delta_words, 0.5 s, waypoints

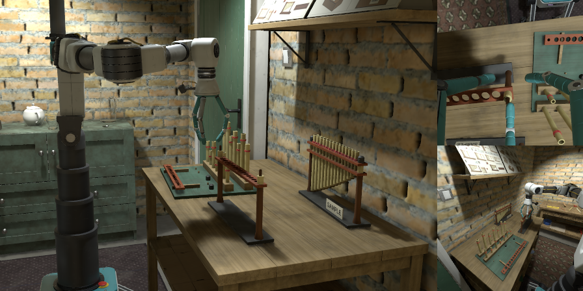R -34 301 1567, 2 100 1, 31 -2 95, 56, tips 0 -35 199, 30 17 200, -30 17 199. Base. Camera 1333, 0 20 98, 100 -1 0

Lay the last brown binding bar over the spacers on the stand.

R left 85 down 101 away 174 cw 37 tipleft 1 open 1t500500500i500500500m500500500 B500500500
